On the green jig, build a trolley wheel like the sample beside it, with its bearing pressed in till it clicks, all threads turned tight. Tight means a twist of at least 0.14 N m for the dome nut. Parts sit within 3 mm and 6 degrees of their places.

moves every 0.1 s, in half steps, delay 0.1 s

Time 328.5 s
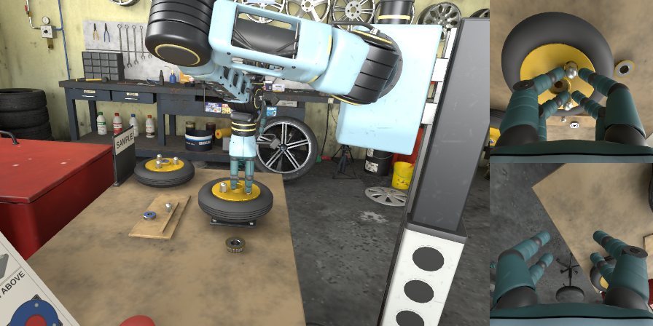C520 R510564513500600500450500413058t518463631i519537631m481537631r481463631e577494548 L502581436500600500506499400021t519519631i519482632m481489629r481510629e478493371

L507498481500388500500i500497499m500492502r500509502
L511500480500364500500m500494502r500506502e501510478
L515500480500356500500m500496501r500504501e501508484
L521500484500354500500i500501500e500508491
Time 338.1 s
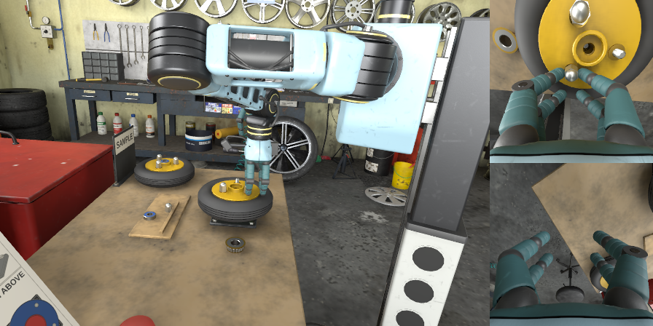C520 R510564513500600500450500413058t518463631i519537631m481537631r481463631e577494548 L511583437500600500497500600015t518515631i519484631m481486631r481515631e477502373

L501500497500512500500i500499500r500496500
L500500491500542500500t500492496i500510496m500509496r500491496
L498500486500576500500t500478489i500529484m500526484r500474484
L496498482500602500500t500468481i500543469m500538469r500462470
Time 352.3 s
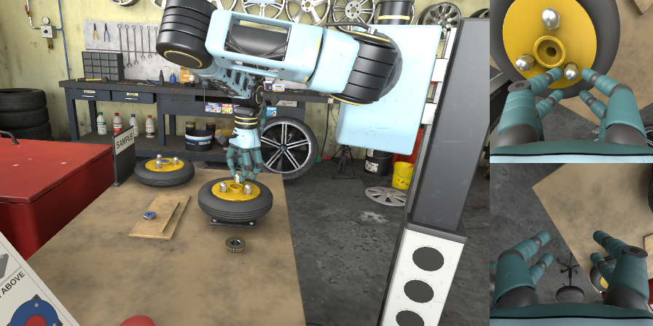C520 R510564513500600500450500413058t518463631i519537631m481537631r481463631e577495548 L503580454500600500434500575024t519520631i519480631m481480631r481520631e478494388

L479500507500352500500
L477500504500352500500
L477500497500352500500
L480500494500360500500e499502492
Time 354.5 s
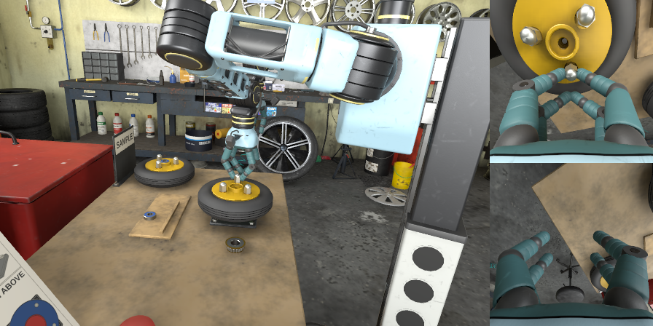C520 R510564513500600500450500413058t518463631i519537631m481537631r481463631e577494548 L502581455500600500418500557011t519513630i519486630m481494627r481505627e478495389

L513498476500648500500t500485493i500525487m500516491r500484491e500498489
L508498474500648500500t500485494i500524488m500515492r500485492e499496483
L504498474500646500500t500486494i500523489r500486492e499494478
L497498475501646502500i500522489m500514493e500494480
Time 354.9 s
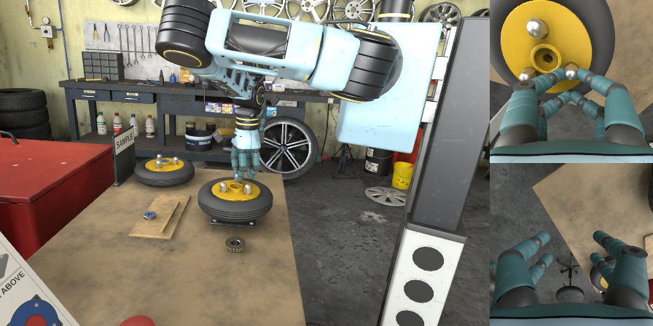C520 R510564513500600500450500413058t518463631i519537631m481537631r481463631e577494548 L504581452500600500480500598011t519513630i519486630m481494627r481505627e477494387

L494498476501646502500t500486494i500521490m500513493r500487493
L488498479500648500500t500487495m500512494
L485498481500648500500i500520491r500488494
L482498484500648500500
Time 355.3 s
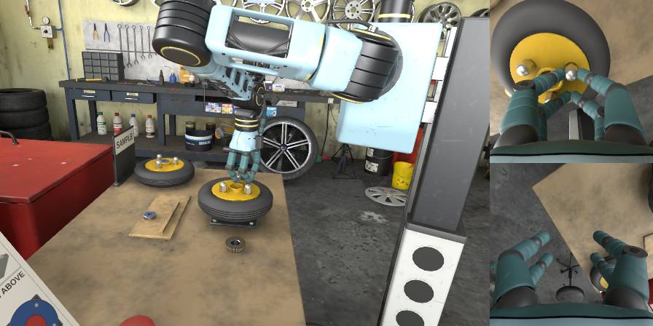C520 R510564513500600500450500413058t518463631i519537631m481537631r481463631e577494548 L503581448500600500561500579011t519514630i519486630m481494627r481505627e477493383

L480498489501646502500t500488495i500519491m500511494r500489494e501496488
L478498495501646502500i500518492m500510495r500489495e502496495
L478496499501646502500r500490495e502496499
L478496505500648500500e501498502
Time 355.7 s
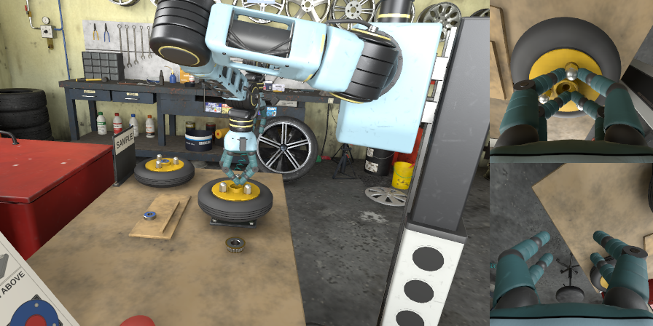C520 R510564513500600500450500413058t518463631i519537631m481537631r481463631e577494548 L499581446500600500600500494012t519514630i519486630m481494627r481505628e477493380

L480498509500648500500e501500506
L484498514500648500500t500489496i500517493m500509496e500500509
L488496517501646502500r500491496e500502515
L491496519501638502500e500504520
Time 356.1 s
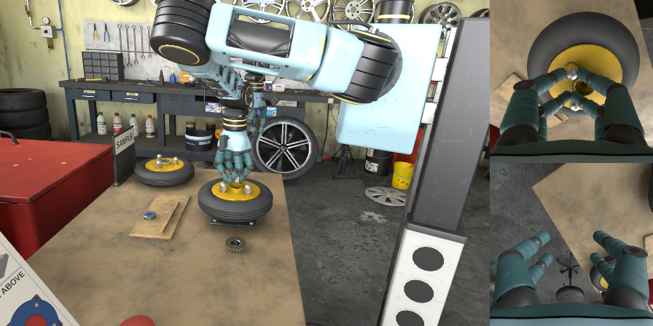C520 R510564513500600500450500413058t518463631i519537631m481537631r481463631e577494548 L496581448501600499560499420012t519514630i519486631m481494628r481505628e477493382

L495498513501600502500t500490496i500517493m500508496
L499498507i500516493r500492496
Lt499491497i500514494m500506497r500493497
Lr500494497
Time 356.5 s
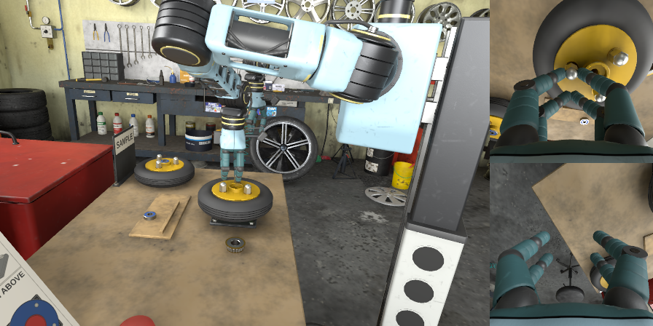C520 R510564513500600500450500413058t518463631i519537631m481537631r481463631e577494548 L495581451500600500510500400012t519514630i519486631m481494628r481505628e477493383

Lt500492497i500513495m500505498
Lt500492497r500495498
Lt500496499i500506498m500502499r500498499
Lt499500500i500500499m500501500r500499500
L501498497500498500500t500502500i500498500m500498500r500502500
L501498497500496500500t500504500i500496500m500496500r500504500
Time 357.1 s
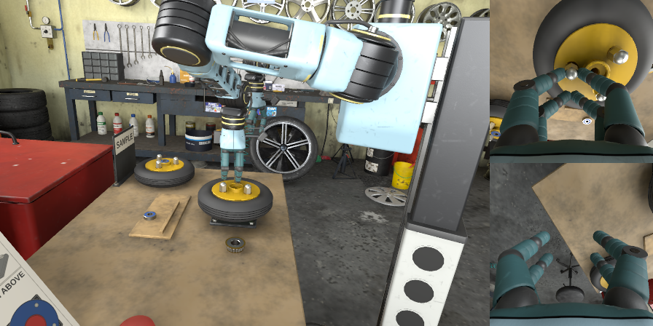C520 R510564513500600500450500413058t518463631i519537631m481537631r481463631e577494548 L495581451500600500509500400014t519515631i519485631m481493628r481506628e477493383

L502498495499472498500t500506500i500495500m500492501r500509501
L505500487499428498500t500504500m500491502r500510502
L509500481500388500500m500492502r500509502
L514500478500364500500m500494501r500507501e500496487
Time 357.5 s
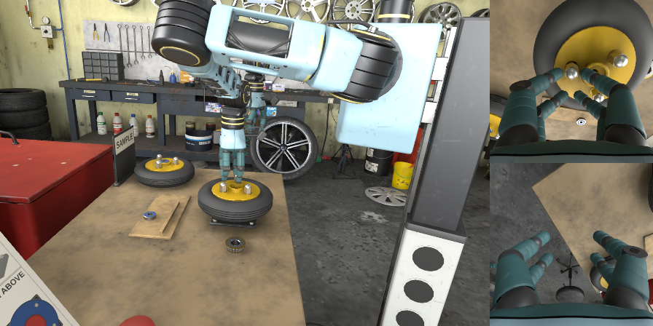C520 R510564513500600500450500413058t518463631i519537631m481537631r481463631e577494548 L495580450500600499525499403024t519520631i519481631m481486629r481513629e477493383

L518498481500356500500m500496501e500492487
L520498486502354499500m500497501r500503501e501496493
L522498490500352500500e500498496
L524500494500352500500e500504504
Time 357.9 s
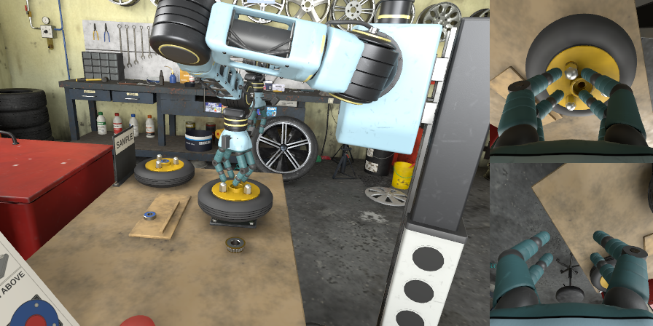C520 R510564513500600500450500413058t518463631i519537631m481537631r481463631e577494548 L498580447501600500592499462025t519521631i519479631m481480631r481520631e477493380

L526500499500352500500e500502509
L526500504500352500500e500502513
L524498509500352500500
L519498513500352500500
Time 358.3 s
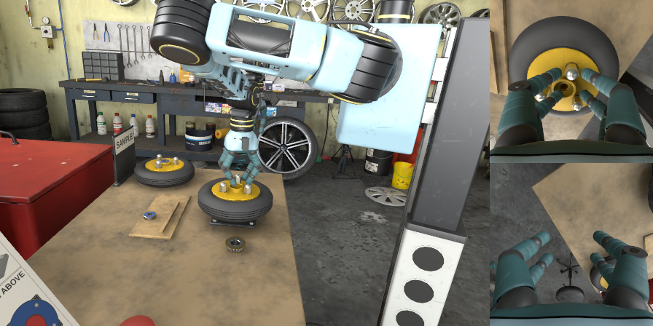C520 R510564513500600500450500413058t518463631i519537631m481537631r481463631e577494548 L501581447500600500593500536025t519521631i519479631m481480631r481521631e477493381

L515498518500352500500
L511500519500352500500e500506524
L507500521500352500500e501502522
L503500521500352500500e501502522
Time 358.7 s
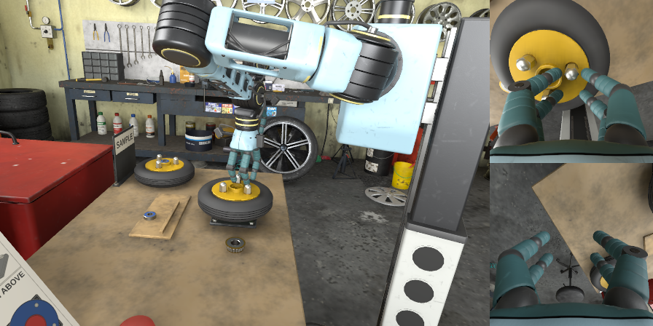C520 R510564513500600500450500413058t518463631i519537631m481537631r481463631e577494548 L504580450500600500532500595025t519521631i519479631m481480631r481521631e477494385

L497500521500352500500e500504515
L492498521500352500500e500506515
L488500517500352500500e500504509
L484498514501352502500
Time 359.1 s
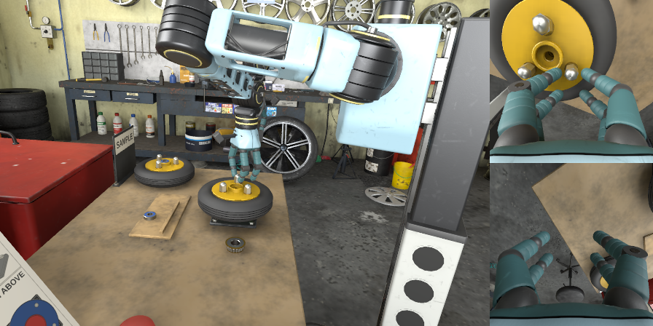C520 R510564513500600500450500413058t518463631i519537631m481537631r481463631e577494548 L503580453500600500448500586025t519521631i519479631m481480631r481521631e478494388

L482500508501352502500
L478500505500352500500
L478500499502352499500
L478498495502352499500e499496487
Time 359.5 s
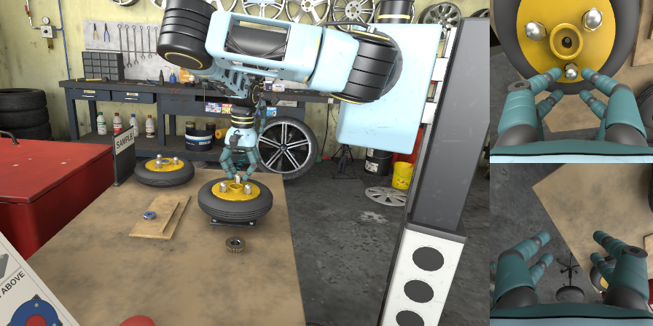C520 R510564513500600500450500413058t518463631i519537631m481537631r481463631e577494548 L500581456500600500401500515025t519521631i519479631m481480631r481521631e477495389

L481498493500378500500e500494489
L490498493500424500500
hold
hold
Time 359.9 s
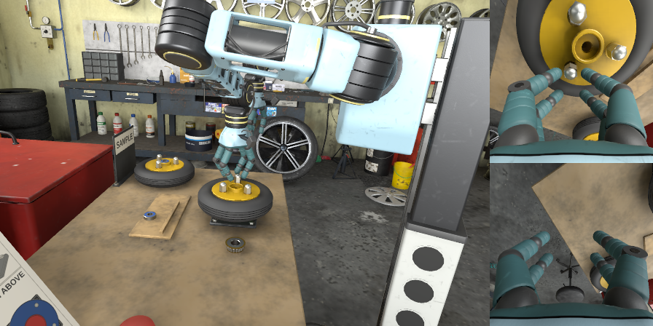C520 R510564513500600500450500413058t518463631i519537631m481537631r481463631e577495548 L497580455500600500417500444025t519521631i519479631m481480631r481521631e477495387

hold
hold
L502500499t500495500i500505500m500505500r500495500
L502500499500502500500
L502500499500504500500m500505500r500494500
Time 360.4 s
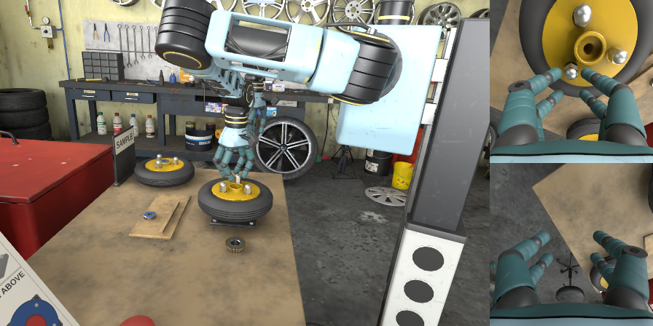C520 R510564513500600500450500413058t518463631i519537631m481537631r481463631e577495548 L497580455500600500418500442023t519520631i519480631m481480631r481520631e477495387

L502498499500512500500t500499500i500501500m500501500r500498500
L510498502500550500500t500492497i500513495m500513495r500487495
L515498504500592500500t500482492i500527487m500526487r500474486
L521500503501626502500t500477488i500535479m500533479r500467479
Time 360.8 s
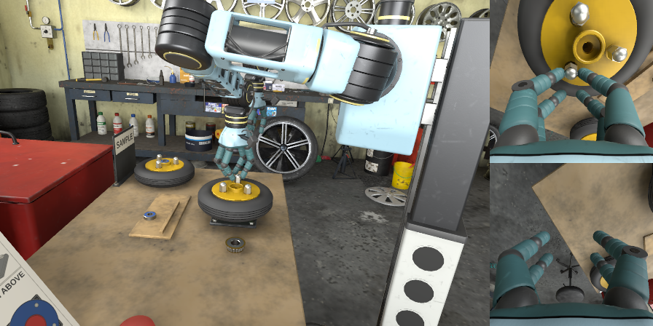C520 R510564513500600500450500413058t518463631i519537631m481537631r481463631e577495548 L497580455500600500413500450015t519515631i519484631m481486630r481514631e477495387

L524498500501640502500t500480490i500531482m500522486r500478486e501500513
L524498494500646500500t500482492i500528485m500519489r500481489e501496506
L524498489500648500500t500483492i500527486m500517490r500483490e501494502
L521498484500648500500t500484493i500525487m500516491r500484491e500496496
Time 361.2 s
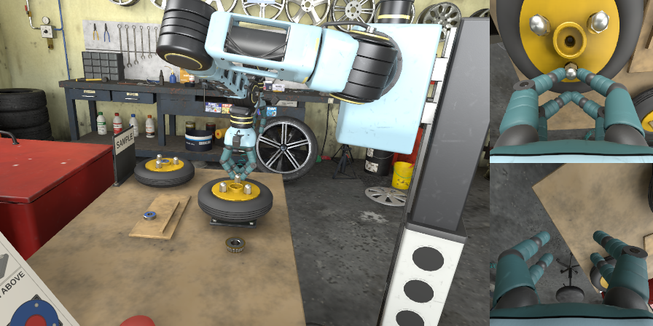C520 R510564513500600500450500413058t518463631i519537631m481537631r481463631e577494548 L501581456500600500403500525011t519513630i519486630m481495627r481505627e477495389

L518498481500648500500t500485494i500524488m500515492r500485492e500494489
L513498476500648500500
L508498474500648500500t500486494i500523489m500514493r500486493
L504498474501648502500i500522489m500513493r500487493
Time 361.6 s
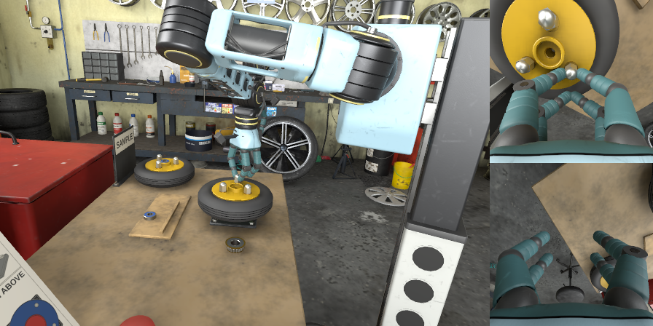C520 R510564513500600500450500413058t518463631i519537631m481537631r481463631e577495548 L504581453500600500457500590011t519514630i519486630m481495627r481505627e478494388

L497498475501648502500t500487495i500520491m500512494r500488494e499494478
L494498476501648502500m500511494e499490478
L488498479500648500500t500488495i500519492m500511495r500489495e500492480
L485498481500646500500i500518492m500510495r500490495e500494480
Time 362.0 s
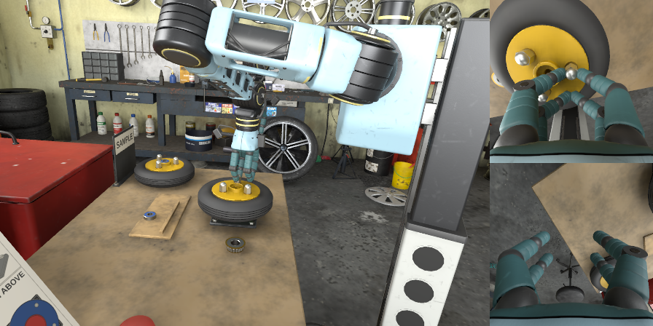C520 R510564513500600500450500413058t518463631i519537631m481537631r481463631e577494548 L504581449500600501542500591012t518514630i519486630m481494627r481506628e477494384

L482498484500648500500m500509495
L480498489501648502500t500489496i500517493m500508496r500491496
L478498495501648502500t500490496i500516493r500492496
L478498499501648502500
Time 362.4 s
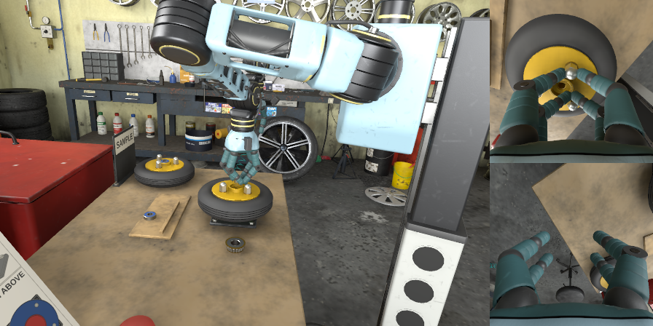C520 R510564513500600500450500413058t518463631i519537631m481537631r481463631e577494548 L500581446501600500599499516012t518514630i519486631m481494628r481506628e477493380

L478498505500648500500i500515494m500507497r500493497e501494502
L481498511500648500500t500491497
L482498515501648502500i500514494m500506497
L486498517501648502500r500494497
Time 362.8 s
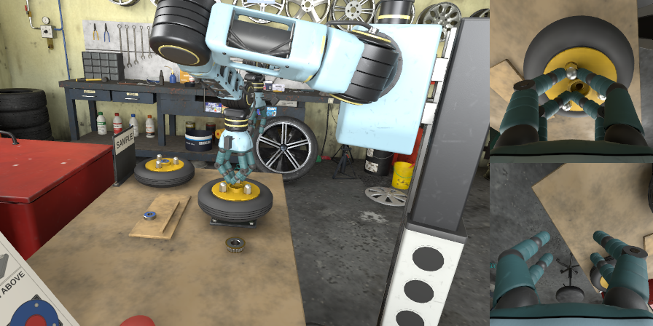C520 R510564513500600500450500413058t518463631i519537631m481537631r481463631e577494548 L497581447501600500583499444012t519514630i519486631m481494628r481506628e477493381

L491498519501640502500t500491497i500513495m500506498
L495498513500600500500t500492497m500505498r500495498
Li500512495m500504498r500496498
L501498502500518500500t500493497i500511495
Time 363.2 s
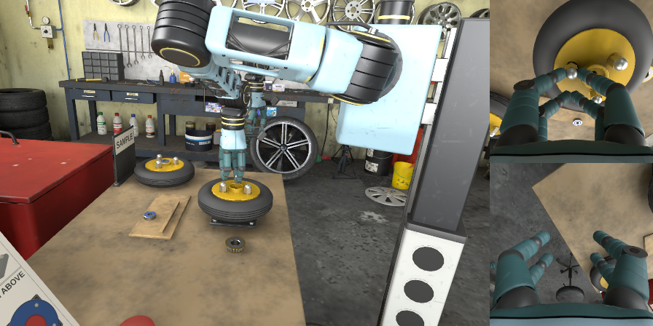C520 R510564513500600500450500413058t518463631i519537631m481537631r481463631e577494548 L495581450500600500517500402012t519514631i519486631m481494628r481506628e477494383

Li500511496m500503499r500497499
Lt500493498i500510496
Lt500492497i500512495m500504498r500496498
Lt500496499i500506498m500502499r500498499
L501498497500498500500t500500499i500501500m500500499r500500499
L501498497500496500500t500502500i500498500m500498500r500502500
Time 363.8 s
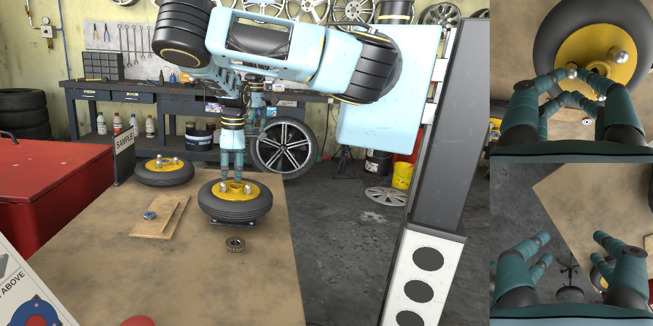C520 R510564513500600500450500413058t518463631i519537631m481537631r481463631e577494548 L495581451500600499509499400013t519514631i519486631m481493628r481506628e477494383

Lt500504500i500496500m500496500r500504500
L504498494500472500500t500505500i500495499m500495500r500505500e501494502
L505500487500430500500t500503500i500497500m500495501r500505501
L510500482500388500500i500498500m500493502r500508502
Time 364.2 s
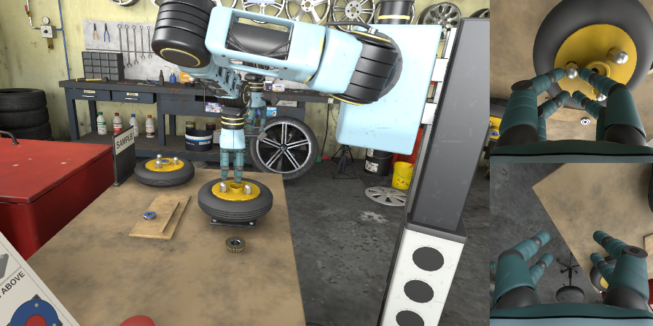C520 R510564513500600500450500413058t518463631i519537631m481537631r481463631e577494548 L495580450500600499519499402022t519519631i519481631m481489628r481511628e477493383

L512500479500364500500i500499500m500493502r500508502
L518498481500356500500m500493502e500496491
L519498485500354500500t500501500i500499500r500504501e500494491
L524498489500352500500r500503501e500494496
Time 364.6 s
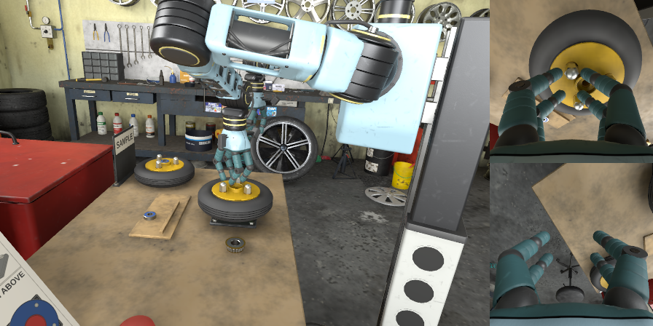C520 R510564513500600500450500413058t518463631i519537631m481537631r481463631e577494548 L497580447500600500582499443024t519520631i519480631m481482630r481518630e477493381

L524500494500352500500e500500500
L526500499500352500500m500499500e499502507
L524500504500352500500e500504513
L522498510500352500500e499504518
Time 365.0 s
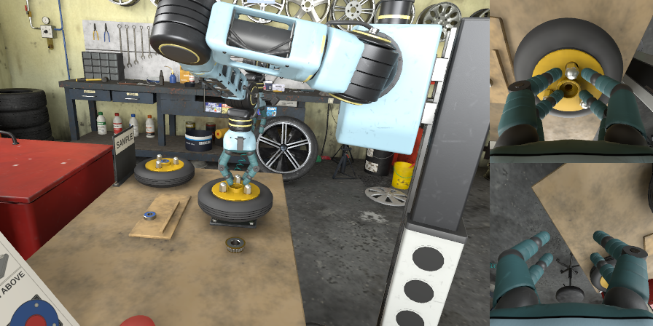C520 R510564513500600500450500413058t518463631i519537631m481537631r481463631e577494548 L500580446500600500599500515025t519521631i519480631m481480631r481520631e477493381

L519498513500352500500e500506520
L516498517500352500500e500504520
L513500518500352500500e500504520
L507500521500352500500
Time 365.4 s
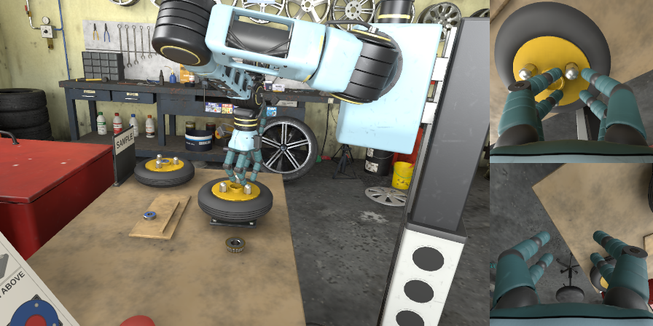C520 R510564513500600500450500413058t518463631i519537631m481537631r481463631e577494548 L503580449500600500552500585025t519521631i519480631m481480631r481520631e477493384

L501500522500352500500
L497500521500352500500
L491500519500352500500
L488498517501352502500e500500511
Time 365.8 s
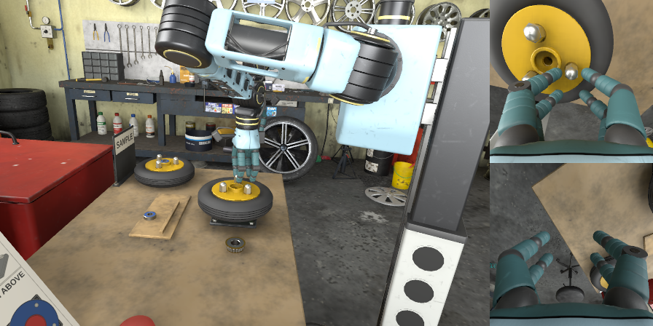C520 R510564513500600500450500413058t518463631i519537631m481537631r481463631e577495548 L503580453500600500458500591025t519521631i519480631m481480631r481520631e477495388

L484498514501352502500e500500511
L481498511501352502500e500500504
L480500505502352499500e499502498
L478500499502352499500
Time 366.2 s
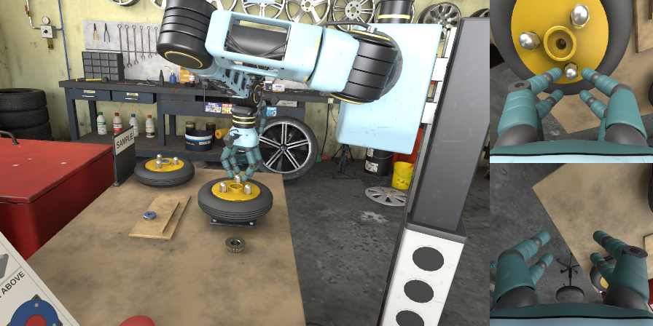C520 R510564513500600500450500413058t518463631i519537631m481537631r481463631e577494548 L501580455499600500407500536025t519521631i519480631m481480631r481520631e478495389

L478500495502352499500
L481500493500378500500
L490498493500424500500
hold
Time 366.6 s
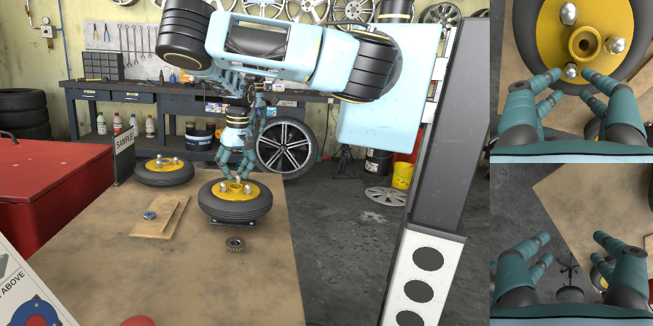C520 R510564513500600500450500413058t518463631i519537631m481537631r481463631e577494548 L497581455500600500411500454025t519521631i519480631m481480631r481520631e477495388

hold
L502500499
L502500499500500500500
Lt500496500i500504500m500504500r500495500
L501500497500502500500
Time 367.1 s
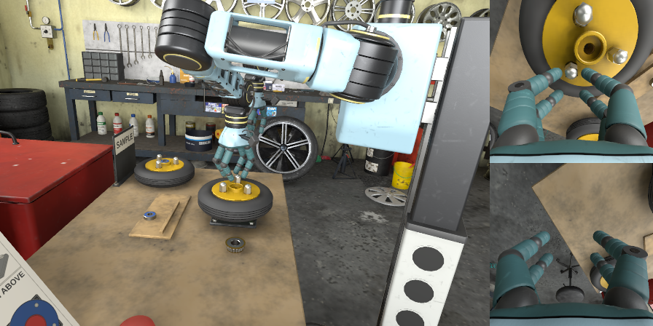C520 R510564513500600500450500413058t518463631i519537631m481537631r481463631e577494548 L497580455500600500419500442025t519521631i519480631m481480631r481520631e477495387

Lt500496500i500504500m500504500r500495500
L502498499500504500500t500496500i500504500m500504500r500496500
L504498500500512500500t500497499i500505498m500505498r500494498
L510498502500548500500t500488495i500520491m500520491r500480491
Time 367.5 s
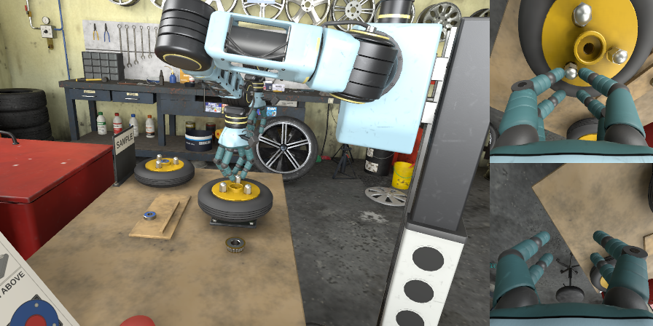C520 R510564513500600500450500413058t518463631i519537631m481537631r481463631e577494548 L497580455500600500418500443016t519516631i519484631m481485631r481515631e477495387

L515500504500592500500t500480490i500532482m500531482r500469482e502496514
L521498502500626500500t500479489i500532481m500528483r500473482
L523498498501642502500m500523486r500477485
L524498494501646502500t500481491i500530483m500521487r500479487
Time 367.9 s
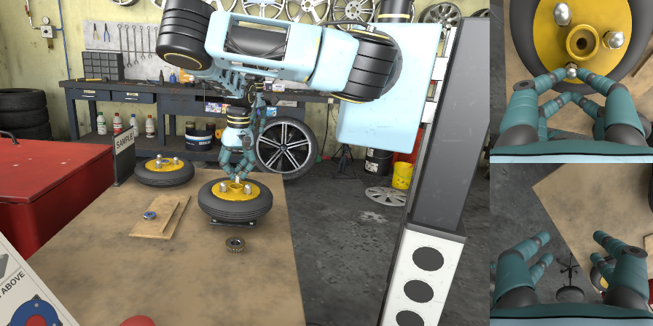C520 R510564513500600500450500413058t518463631i519537631m481537631r481463631e577494548 L499581456500600500402500482011t519513629i519486630m481495627r481505627e477495389

L524498489500648500500
L521498484500648500500m500520488
L518498481500648500500t500482492i500529484r500480488e500492491
L514498478500648500500
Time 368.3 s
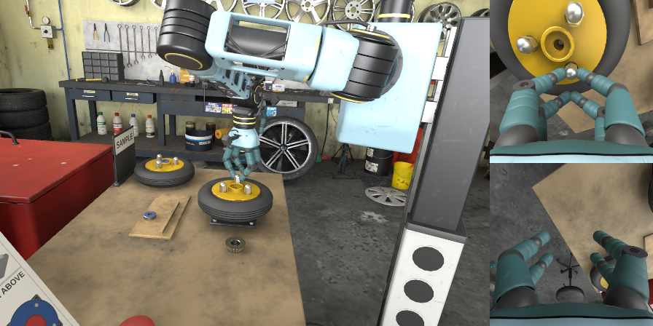C520 R510564513500600500450500413058t518463631i519537631m481537631r481463631e577494548 L502581455500600500423500564011t519513629i519486630m481495627r481505627e477495389

L509498476500648500500
L504498474500648500500i500528485m500519489r500481488
L497498475501648502500e500492480
L493498475501648502500t500483493i500527486m500518490r500482489
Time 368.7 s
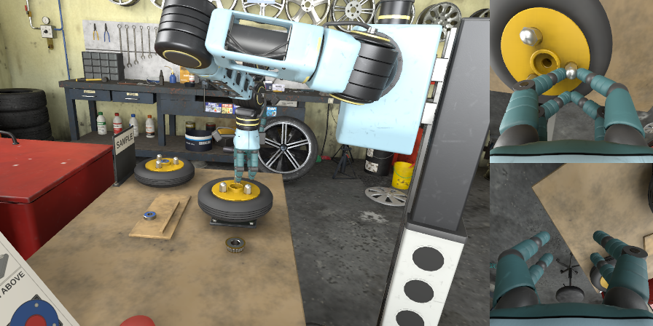C520 R510564513500600500450500413058t518463631i519537631m481537631r481463631e577494548 L504581451500600500499500600011t519513629i519486630m481494627r481505627e477494386

L488498479501648502500t500484493i500526486m500517490r500482490
L485498481498648501500r500483490
L482498484498648501500t500485493i500525487m500516491r500484491
L478498490500648500500t500485494i500524488m500515492r500485491e500492487
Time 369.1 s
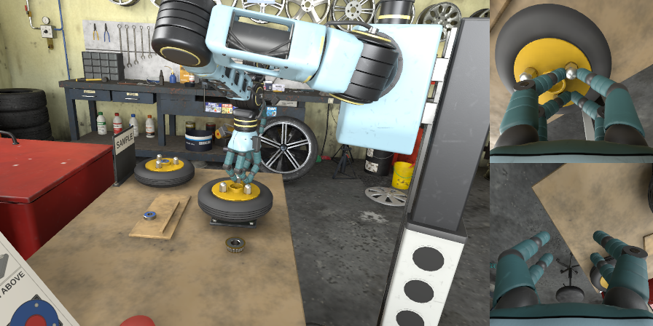C520 R510564513500600500450500413058t518463631i519537631m481537631r481463631e577494548 L502581447500600500576499565011t519514630i519487630m481494627r481505627e477493382

L478498495500648500500t500486494i500523489r500485492
L478498501501648502500m500514493r500486492
L478498505501648502500i500522489
L481498511501648502500t500487494m500513493r500487493
